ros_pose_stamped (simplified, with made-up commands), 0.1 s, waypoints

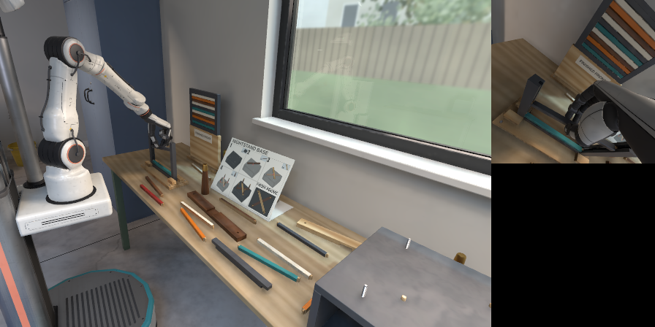R 508 334 947, -4 -2 -100, 98 17 -4, 7, tips 21 53 176, 34 81 177, 8 81 176, -14 61 80, -31 59 72. Base. Camera 108 -1155 1461, 51 77 -38, 84 -54 5
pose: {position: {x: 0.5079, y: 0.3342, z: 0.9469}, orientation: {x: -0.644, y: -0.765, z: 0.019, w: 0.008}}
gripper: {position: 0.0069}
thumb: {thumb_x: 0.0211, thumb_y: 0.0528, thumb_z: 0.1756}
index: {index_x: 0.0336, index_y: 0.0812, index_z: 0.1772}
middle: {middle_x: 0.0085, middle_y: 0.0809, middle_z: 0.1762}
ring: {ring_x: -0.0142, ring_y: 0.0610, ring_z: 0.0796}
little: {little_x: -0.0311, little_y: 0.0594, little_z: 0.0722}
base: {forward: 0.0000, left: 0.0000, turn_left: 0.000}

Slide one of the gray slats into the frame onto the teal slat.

pose: {position: {x: 0.5080, y: 0.3334, z: 0.9313}, orientation: {x: -0.645, y: -0.764, z: 0.010, w: 0.004}}
gripper: {position: 0.0000}
thumb: {thumb_x: 0.0229, thumb_y: 0.0798, thumb_z: 0.1646}
index: {index_x: 0.0309, index_y: 0.0691, index_z: 0.1730}
middle: {middle_x: 0.0073, middle_y: 0.0673, middle_z: 0.1697}
ring: {ring_x: -0.0144, ring_y: 0.0614, ring_z: 0.0793}
little: {little_x: -0.0303, little_y: 0.0588, little_z: 0.0732}
base: {forward: 0.0003, left: -0.0007, turn_left: 0.000}
